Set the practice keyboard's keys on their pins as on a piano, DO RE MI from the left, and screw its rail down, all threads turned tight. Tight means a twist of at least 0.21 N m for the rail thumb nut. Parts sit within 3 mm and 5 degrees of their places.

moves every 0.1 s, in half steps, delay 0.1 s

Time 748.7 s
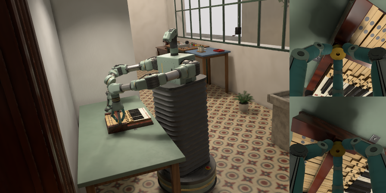C518 R420674715500600500600500508019t500483645i515508646m484509646e431610784 L437674649500600500406500534020t500518645i514490645m484491645e504603631

R504494498502554501500 L506494502502540501500
R504494498500546503500i466486474m532478472 L506494502502538501500i473523476
R504494498499542502500 L506494502500538500500
R503494497499540502500 L506494502500538500500
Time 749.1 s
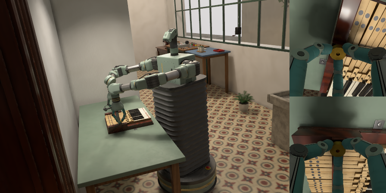C518 R421674715500600500596500473019t500483645i516508646m484510646e431612784 L437674649500600500416500554020t500518645i514490645m484492645e504603631

R503494497500538500500 L506494502500540500500
R503494497500538500500 L506494502500540500500
R503494497500538500500 L506494502500540500500i474524476m533516475
R503494497500538500500 L506494502500538500500
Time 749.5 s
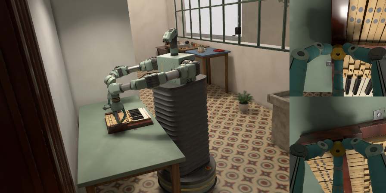C518 R421674715500600500588500453019t500483645i516507646m485510646e431613784 L437674649500600500430500571020t500518645i514490645m483492645e504602631

R503494497499538502500i464488474m531477472 L506494502500540500500
R504494498499538502500 L506494502500540500500
R504494498499532502500 L506494502500534500500
Li475526476m534514475
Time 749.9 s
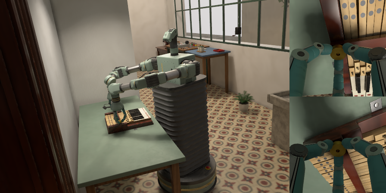C518 R421674714500600500576500435019t500483645i516507646m485510646e431615784 L437674649500600500446500584020t500518645i513489645m483493645e504601631

R503494497500510500500i464489474m530475473
hold
Lt499475484i476528476m535513475
hold
